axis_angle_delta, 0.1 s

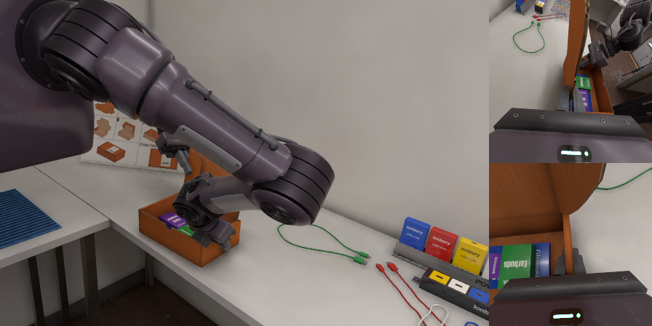R 445 -132 823, 58 2 -82, 3 -100 -1, 9. L 515 69 945, -17 -81 -56, -97 4 23, 5. Base. Camera -207 -679 1387, 74 57 -37, 63 -77 8

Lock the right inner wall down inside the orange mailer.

right position: 0.0 -0.1 -0.5; rotation: -0.46 -0.80 0.39 1.3; gripper: 3.0
left position: 0.2 0.0 -0.1; rotation: -0.53 0.83 0.19 0.2; gripper: 0.0
base: 0.0 0.0 0.0
